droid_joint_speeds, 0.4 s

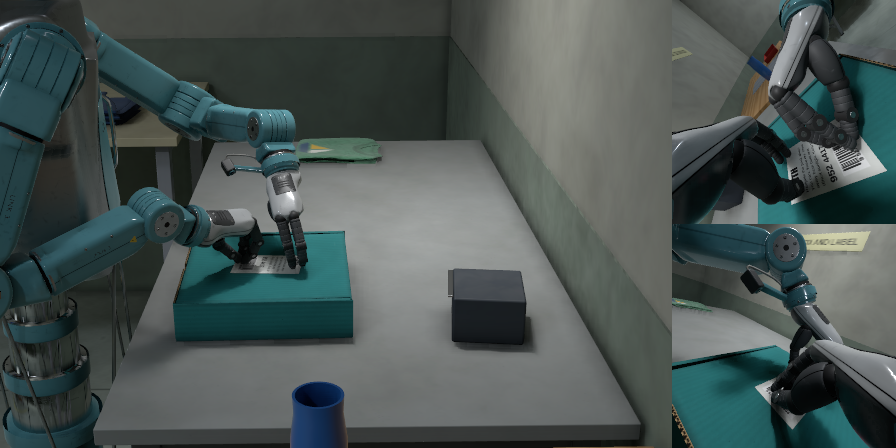R joints -23 15 -15 137 15 -44 18, 339 -94 81, 24 47 -85, 94 10 32, 0, tips 15 41 124, 21 50 125, 5 50 124. L joints 58 7 -72 87 59 -58 -26, 421 -122 81, 14 -6 -99, 4 100 -5, 35, tips 16 -22 124, 21 -72 125, 4 -73 125. Torso joints 332. Base. Camera 121 -1550 681, 24 91 -35, 97 -26 -1

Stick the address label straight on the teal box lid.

[-0.01, 0.03, 0.02, 0.01, 0.03, 0.01, 0.00, 1.00, 0.000, 0.000, 0.000, 0.000, 0.000, 0.000, 0.000, 0.000, 0.000, -0.01, 0.00, 0.01, 0.00, -0.01, 0.00, 0.03, 0.63, 0.000, 0.000, 0.000, 0.000, 0.000, 0.000, 0.000, 0.000, 0.000, 0.000, 0.000, 0.000, 0.000]
